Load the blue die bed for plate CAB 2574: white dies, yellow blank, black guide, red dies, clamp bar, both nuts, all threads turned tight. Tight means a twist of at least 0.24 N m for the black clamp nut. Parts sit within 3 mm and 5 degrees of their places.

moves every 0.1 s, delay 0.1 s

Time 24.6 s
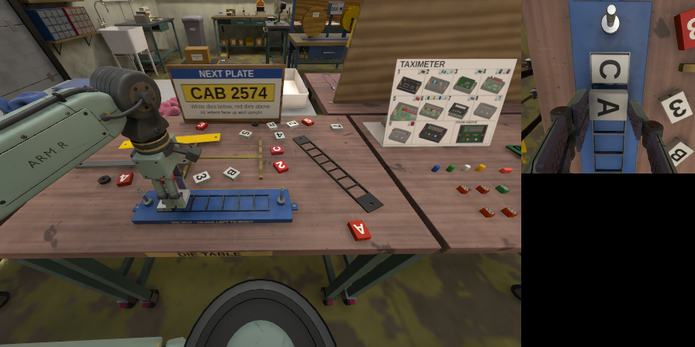C545 R448590323500600500498500600046e417545239 E500545

R500508501
R500508501
R500507501
R500506500
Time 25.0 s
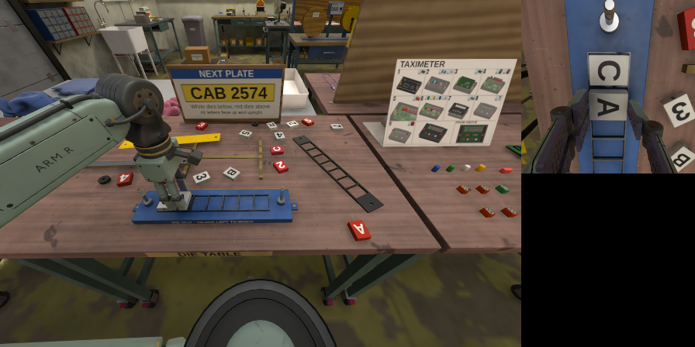C545 R448593323500600500498500600046e416546240 E500545

R500504500
R500503500
hold
hold
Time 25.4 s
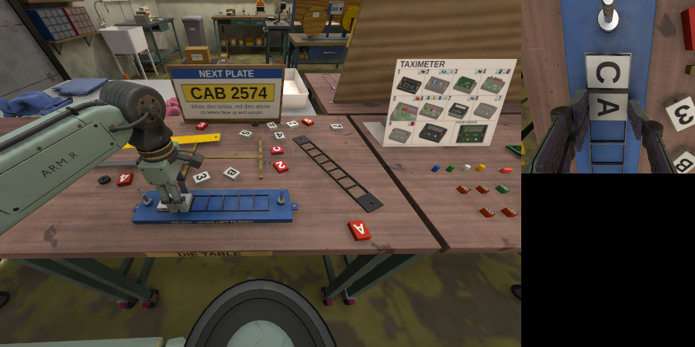C545 R448595323500600500498500600046e416547240 E500545

R500501499500500500510
hold
hold
hold
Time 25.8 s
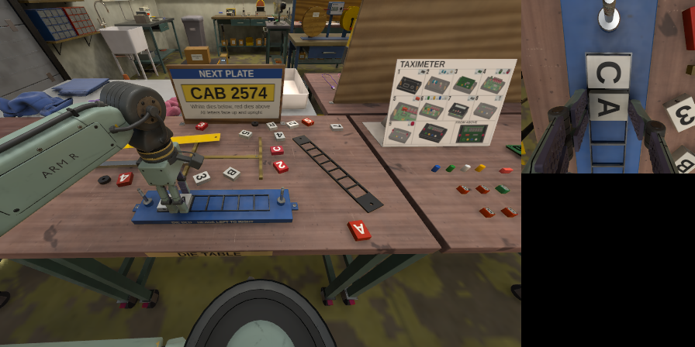C545 R448595323500600500498500600052e416548240 E500545

R500499501500500500508
R500493500
R500487500500501500500
R501487501500506500500
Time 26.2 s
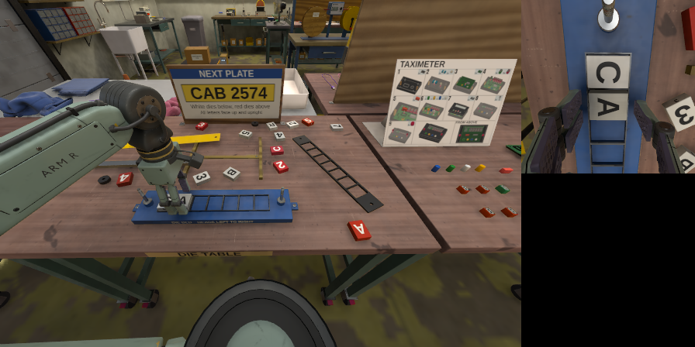C545 R448594323500600500498500600064e416547240 E500545

R503491504500513500500e500499506
R507496508500526500500e497506514
R511498512500537500500e494513523
R517500519500545500500e493517534
